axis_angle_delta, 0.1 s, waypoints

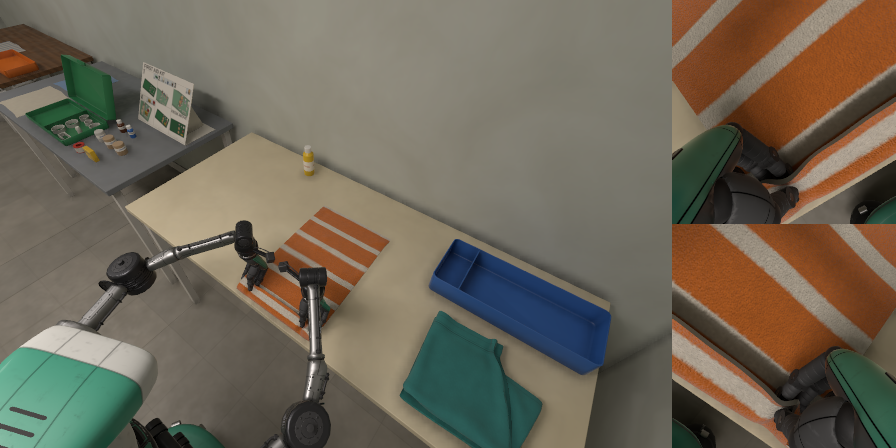R 604 -102 829, -65 -2 -76, 76 4 -65, 0, tips 15 51 119, 23 57 126, 4 56 125, -13 49 122, -28 51 109. L 601 120 828, -65 -1 -76, -76 -1 65, 0, tips 18 -48 121, 22 -58 127, 5 -53 123, -13 -50 122, -28 -52 109. Base. Camera 304 -437 1761, 55 39 -74, 59 -80 1

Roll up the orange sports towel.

right position: 0.0 0.0 0.1; rotation: -0.13 -0.98 0.16 0.3; thumb: 0.6 2.8 -1.9; index: -0.3 -2.4 -1.3; middle: 0.1 -1.4 -0.7; ring: 0.0 0.1 0.0; little: 0.0 0.1 0.0
left position: -0.1 0.0 0.1; rotation: 0.41 -0.91 0.04 0.3; gripper: 0.0; thumb: 0.3 -3.1 -2.1; index: -0.3 3.0 -1.4; middle: 0.0 0.8 -0.4; ring: 0.0 0.0 0.0
base: 0.0 0.0 0.0
